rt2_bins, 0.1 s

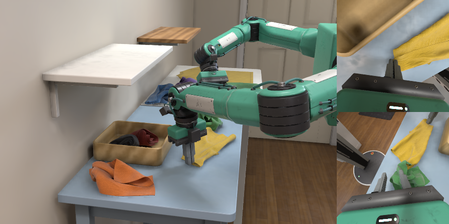R 487 -69 900, -34 56 -76, 85 52 1, 36. L 537 295 814, -9 -9 -99, -70 -71 12, 2. Base. Camera 376 1408 1328, 19 -93 -31, -98 -21 1

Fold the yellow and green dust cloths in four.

0 128 128 128 128 128 128 171 128 128 128 128 127 128 249 128 128 128
